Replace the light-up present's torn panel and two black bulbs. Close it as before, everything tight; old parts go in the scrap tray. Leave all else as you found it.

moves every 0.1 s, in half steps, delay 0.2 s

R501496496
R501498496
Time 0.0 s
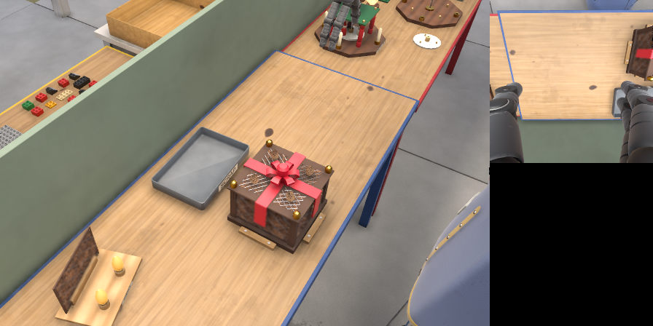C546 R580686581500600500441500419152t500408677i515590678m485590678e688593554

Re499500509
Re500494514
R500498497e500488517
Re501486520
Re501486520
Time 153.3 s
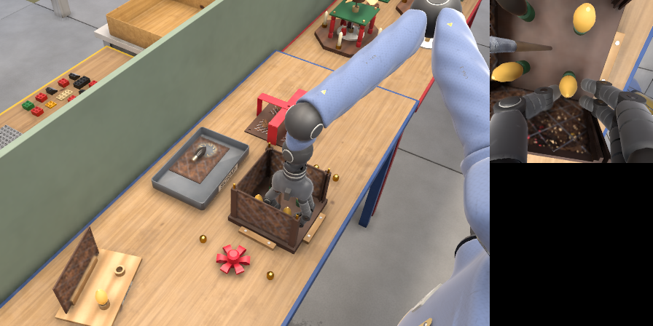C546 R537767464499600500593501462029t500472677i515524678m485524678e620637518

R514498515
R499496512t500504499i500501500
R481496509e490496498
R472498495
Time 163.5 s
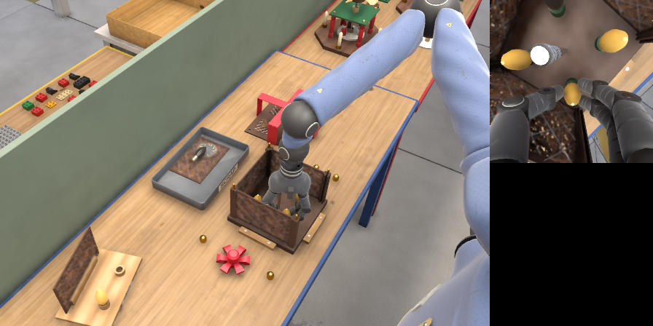C546 R535768467500600500600500498019t500478676i515518678m485521678e619637517

hold
R502496497500508500500
R502496497500520500500i500493498m500489497
R502496497500530500500
R502496497500534500500t500514495i500492498m500488496e504504501
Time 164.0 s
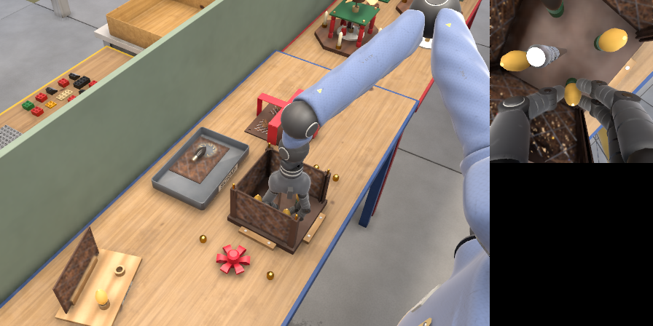C546 R535768467500600500600500494017t500479676i515516677m485520678e619637517

R502496497500534500500t500512495i500494498m500489496
R501496498500532500500t500513495i500493498
R501496498500534500500t500515494i500492497m500487496
R501496498501534498500t500517493i500490496m500486495
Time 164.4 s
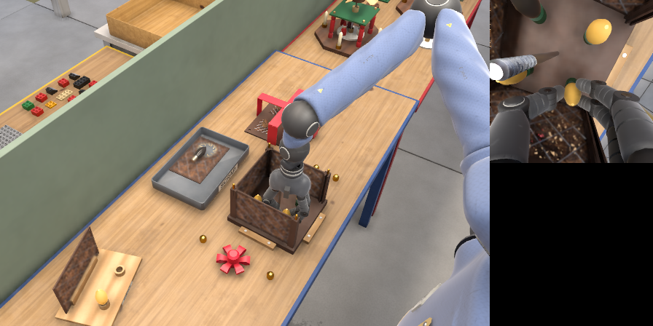C546 R536768467500600500595500470016t500479676i515516677m485520678e620638518

R501496498501534498500t500518493m500485495e502502501
R500496497500534500500m500485494
R500496497502534501500t500517493
R502496497500534500500
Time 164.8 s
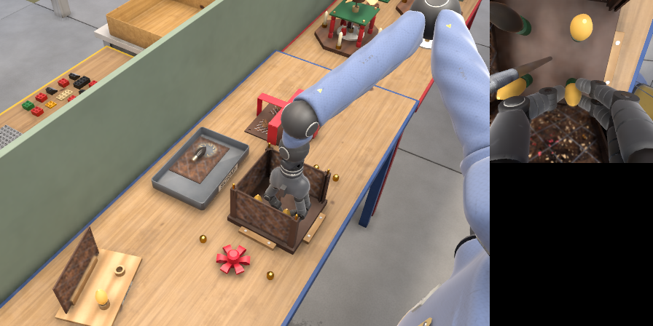C546 R536768467500600500585500448016t500480676i515516677m485520678e620639518

R500498497500492500500
Ri500492497m500482494
hold
hold
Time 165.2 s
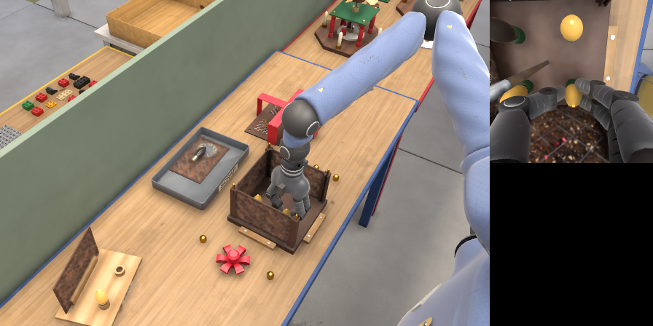C546 R536768467500600500582500443015t500480676i515515677m485521678e620640518

hold
Rt500511496i500495498m500488496
Rt500503499i500499499m500497499
Rt500499500i500501500m500501500
Rt500498500i500502500m500502500
Rt500497500i500503500m500503500
Rt500495500i500506500m500504500
R501496496500504500500t500495500i500509500
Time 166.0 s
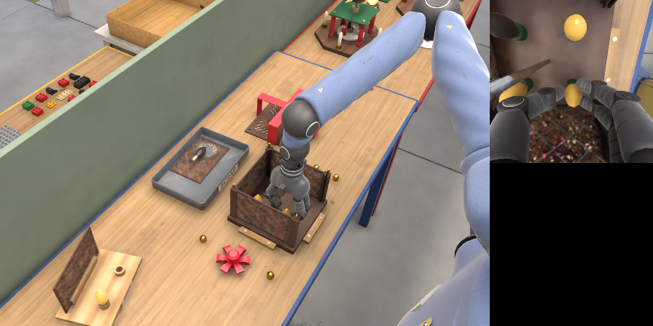C546 R536768467500600500582500443021t500477676i515518677m485524678e620640518

R501496496500508500500i500508501m500501500
R501498498500510500500i500504501
R501498498500510500500e504500501
R500498497500510500500
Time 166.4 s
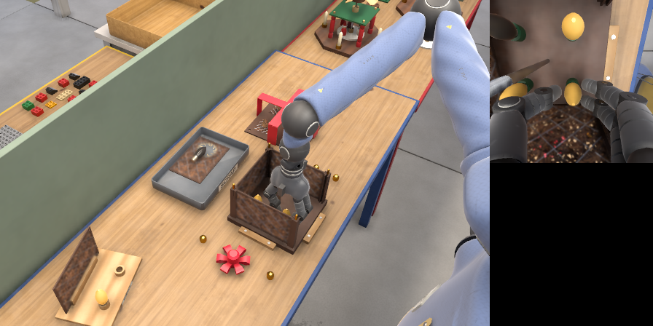C546 R536768467500600500580500440032t500473676i515526678m485527678e620640518

R500496497500510500500
R501498498500510500500
R501498498500510500500
hold
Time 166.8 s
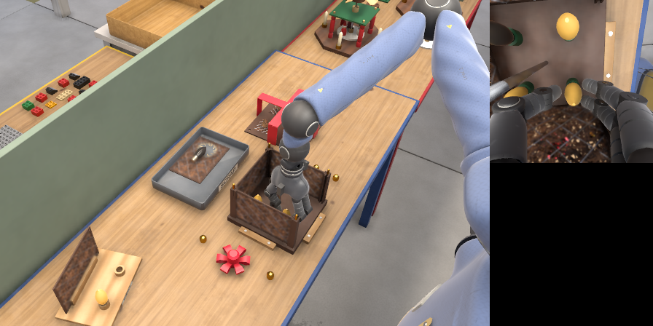C546 R536768467500600499575500434032t500472676i515526678m485527678e620639518

hold
R500496497
hold
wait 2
R500472497t500504501i500495500m500495500
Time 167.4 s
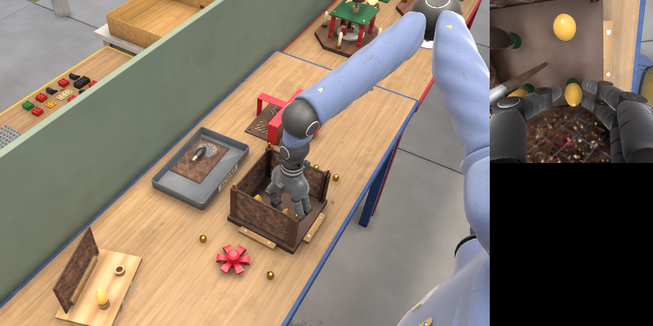C546 R536768467500600499573500432032t500472676i515526678m485527678e621640518

R500444497
R501414496t500501500i500499500m500499500e526456487
R501396496t500505499i500496499m500495499e532444483
R498386499t500501500i500499500m500499500e533444481
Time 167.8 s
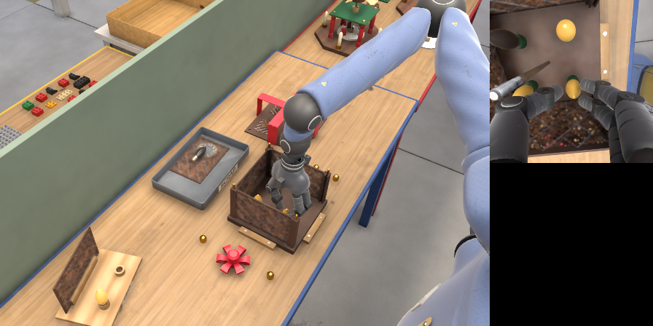C546 R536761467500600499573500432025t500476677i515522678m485523678e622637518

R492390504t500501500e527450482
R472414529500494497500e508462486
R451446556498488496500e485478490
R433478575498484496500e465494495
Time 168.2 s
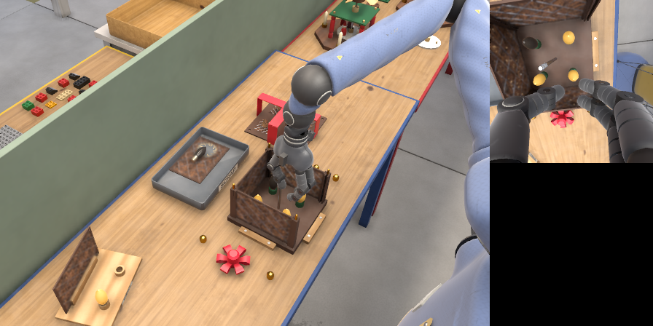C546 R534736469500600499574500433022t500477677i515522678m485521678e629623513

R427498583498484496500e451502497
R428508581500484497500e443504497
R435508574501484498500
R448504559501486498500
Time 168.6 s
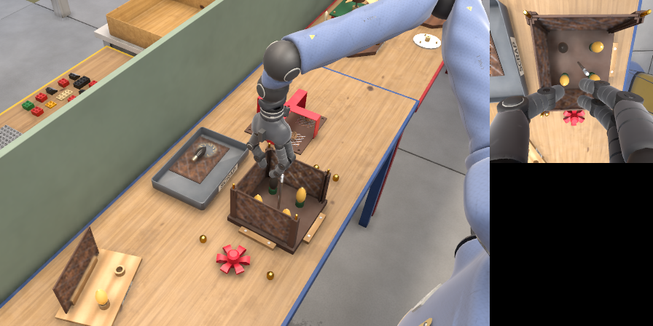C546 R521734484503600497580496441022t500477677i515522678m485521678e622622512

R467502540503492500500
R483500520503496500500
R495500504502498501500
R500498497
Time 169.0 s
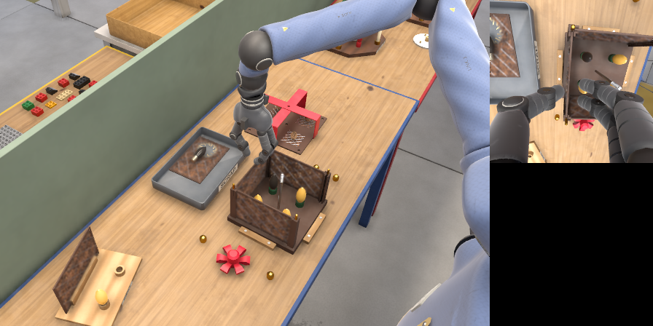C546 R511735496505600497585494448022t500477677i515522678m485521678e612622511

hold
R500500497m500499500
R501520496t500501500i500499500
R501540496
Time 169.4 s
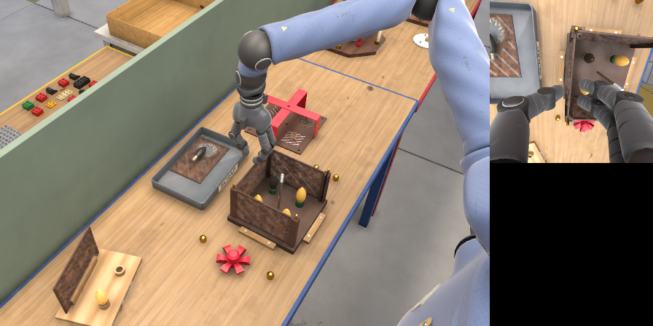C546 R511736496504600497585495448022t500477677i515522678m485521678e612622511

R502556497e489528509
R502558497500502500500
R501554496
R502542497
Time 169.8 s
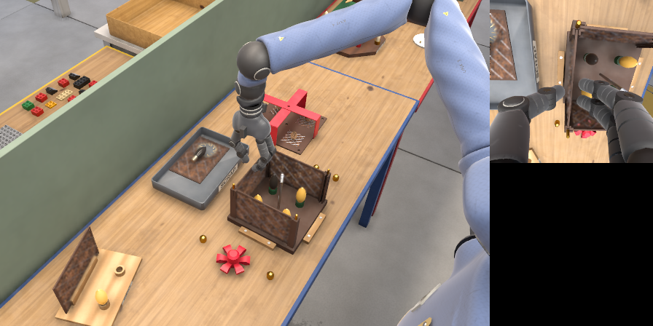C546 R511745496505600497585495448020t500478676i515521678m485521678e610626512

R502522497
hold
hold
R500496497
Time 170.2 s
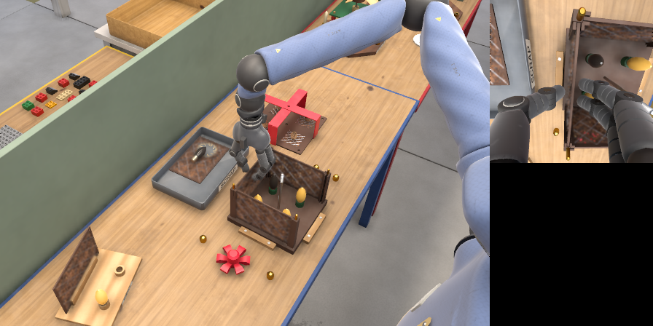C546 R511753496505600497585495448020t500478676i515521678m485521678e609631514

hold
hold
hold
R501496498
hold
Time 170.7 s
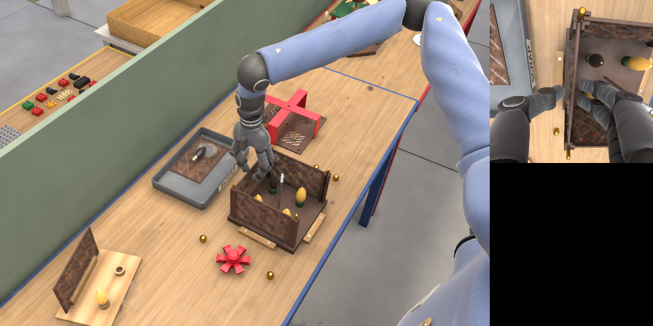C546 R511753496504600497585495447020t500478676i515521678m485521678e609631514

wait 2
Rt500505500i500495500m500495500
hold
Rt500505500i500495500m500494500
Rt500505500i500495500m500494500
Rt500505500i500495500m500494500
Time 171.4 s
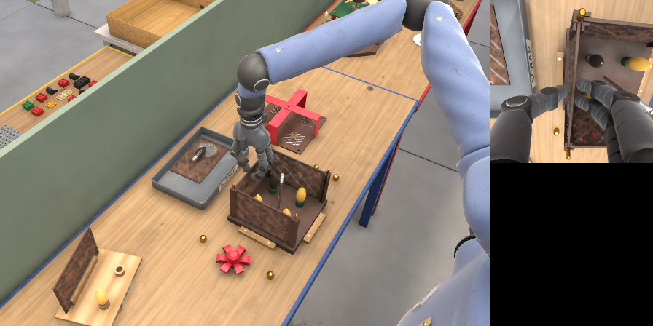C546 R511753496504600497585495447012t500482676i515517678m485517678e609631514

Rt500505500i500495500m500494500
Rt500505500i500495500m500494500
Rt500499500i500498500m500499499
Rt500503498i500497498m500496498
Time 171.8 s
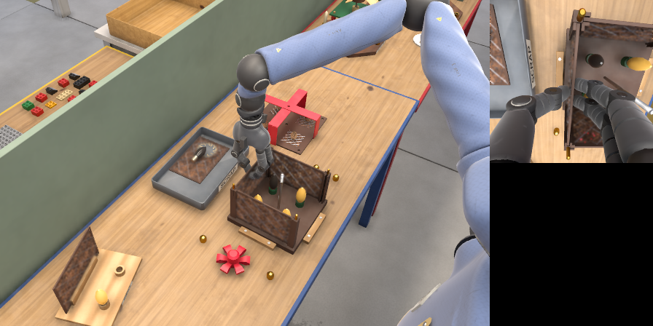C546 R511753496504600497585495447001t500488677i515511679m485511679e609631514

R500498497t500507496i500495497m500493496
Rt500511496i500493497m500491497
Rt500509496
R500484497m500492497
R500462497
R500440497
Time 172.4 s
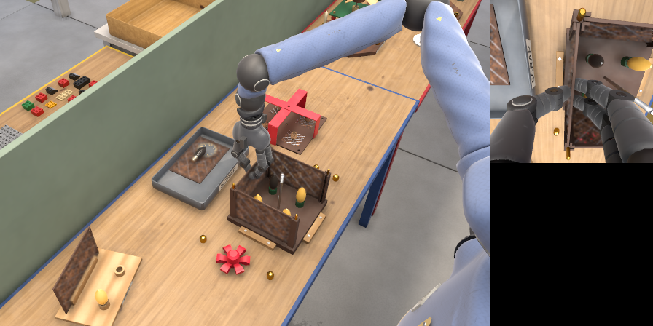C546 R511753496504600497585495448000t500488676i515511678m485510679e609630514

R500428497e511466488
R500424497e510460485
R500422497
R500422497e504456481
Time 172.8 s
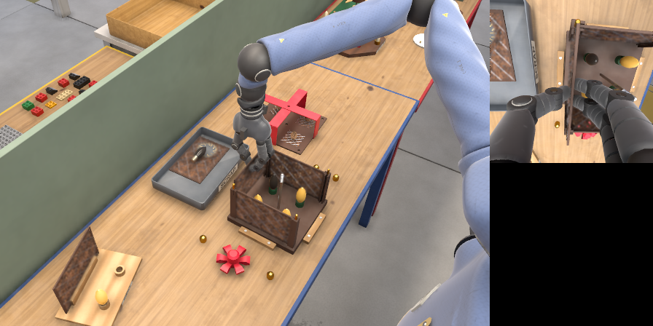C546 R511743496504600497585495447000t500488676i515511678m485510678e611626512

R498424499e504438471
R500424497e505442472
R501422496e508458479
R506426495e511458478
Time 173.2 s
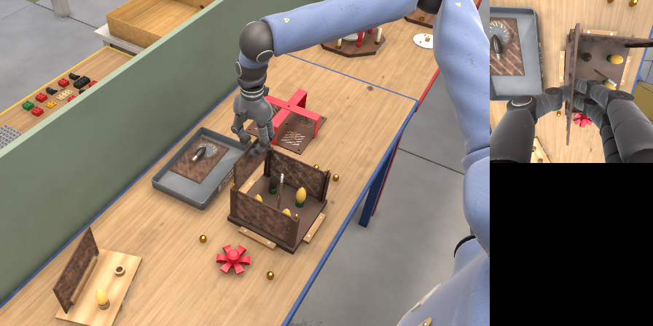C546 R511727496504600497585495447000t500488676i515510678m485510678e613615508

R511430491e515444469
R532440479500500500500e538454478
R563462459499500502500e568484497
R587482449496500502500e591510513
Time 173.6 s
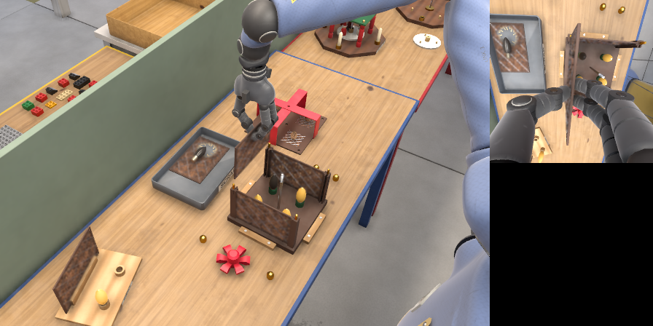C546 R513710495504600497585495447000t500488676i515510678m485510678e619601500

R595492445493500503500e597520515
R596494443493500503500e598524513
R597496439494500501500e600528512
R594498439494500501500e595532511
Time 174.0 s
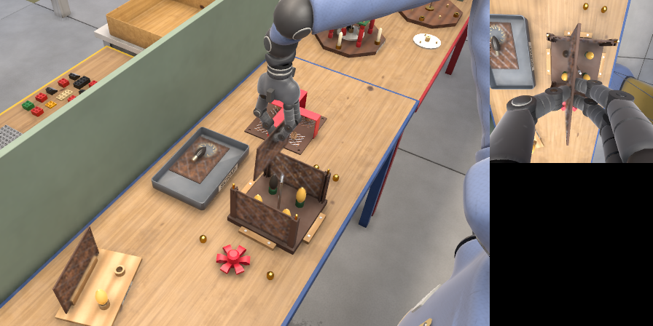C546 R528707486502600495585496447000t500488676i515510678m485510678e634602502

R589504443494500501500e591538510
R573512456494500501500e572538509
R547524472
R520524485
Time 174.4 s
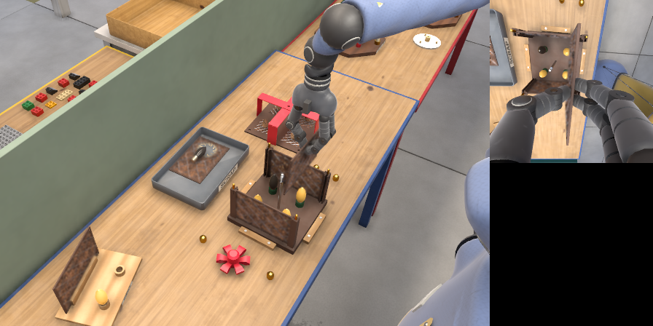C546 R548707475499600492585496447000t500488676i515510678m485510678e655608504

hold
R499502494
R501498496
hold
